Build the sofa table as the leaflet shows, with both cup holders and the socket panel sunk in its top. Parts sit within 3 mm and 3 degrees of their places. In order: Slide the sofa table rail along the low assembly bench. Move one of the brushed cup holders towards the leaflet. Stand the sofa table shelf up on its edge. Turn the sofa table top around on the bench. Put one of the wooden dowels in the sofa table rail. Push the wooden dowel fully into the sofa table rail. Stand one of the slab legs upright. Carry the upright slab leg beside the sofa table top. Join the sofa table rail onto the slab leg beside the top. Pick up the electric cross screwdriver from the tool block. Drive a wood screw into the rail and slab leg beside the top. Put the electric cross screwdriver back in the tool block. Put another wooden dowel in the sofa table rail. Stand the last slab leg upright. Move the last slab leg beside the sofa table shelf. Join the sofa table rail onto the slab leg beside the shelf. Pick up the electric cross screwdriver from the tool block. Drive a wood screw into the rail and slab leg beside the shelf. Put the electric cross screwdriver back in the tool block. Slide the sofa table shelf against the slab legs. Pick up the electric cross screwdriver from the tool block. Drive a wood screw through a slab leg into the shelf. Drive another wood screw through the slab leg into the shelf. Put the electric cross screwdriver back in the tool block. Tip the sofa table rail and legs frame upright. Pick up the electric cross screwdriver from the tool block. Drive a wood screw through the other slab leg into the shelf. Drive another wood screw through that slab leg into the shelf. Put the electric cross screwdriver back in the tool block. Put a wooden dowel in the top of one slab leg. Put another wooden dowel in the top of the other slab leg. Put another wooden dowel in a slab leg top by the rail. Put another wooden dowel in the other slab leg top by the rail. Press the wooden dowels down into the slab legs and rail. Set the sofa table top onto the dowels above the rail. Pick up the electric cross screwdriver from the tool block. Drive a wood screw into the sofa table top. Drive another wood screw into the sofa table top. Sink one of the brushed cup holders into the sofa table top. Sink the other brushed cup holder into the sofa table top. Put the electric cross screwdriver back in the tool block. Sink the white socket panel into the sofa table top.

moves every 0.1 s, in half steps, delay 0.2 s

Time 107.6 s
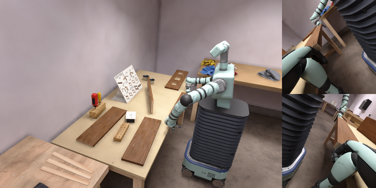C528 R648772754516593468446481418034t513486602i518535552m510531546e712716757 L584773613520596521474526407074t513514602i514436590m498418600e585671559

R499500502503498499500 L498498499498500499500
R497498503503498499500 L500498500500500500500
R498498499 Lm494487495
Lm494486495
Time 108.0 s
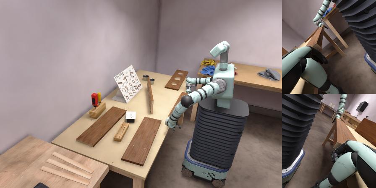C528 R648772755515593465445478419034t513486602i518535552m510531546e712716757 L585773613520595524475529408078t513514602i514436590m496411599e586673558

Lm493484494
Lm493482493
L498494506m493482492
L500492500m493482491
L501492490m492483491
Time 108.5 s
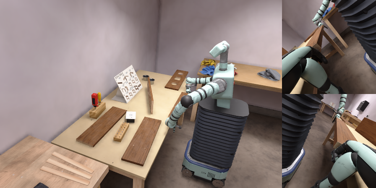C528 R648772755515593466445479419034t513486602i518535551m510531547e712716757 L585773613520595524475528407079t513514602i514436590m495408600e586673557

L502490480m493484491
Rm501500501 L500488466m494487491
L500482454m495489491
L501474446m497489491
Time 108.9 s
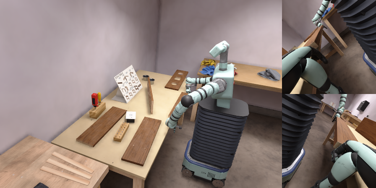C528 R648772755515593466445479419035t513486602i518535552m510531547e712716757 L585772610520595523475528407081t513514602i514436590m491393594e587672556

L499460443
L498440447
L495432456
L497442470
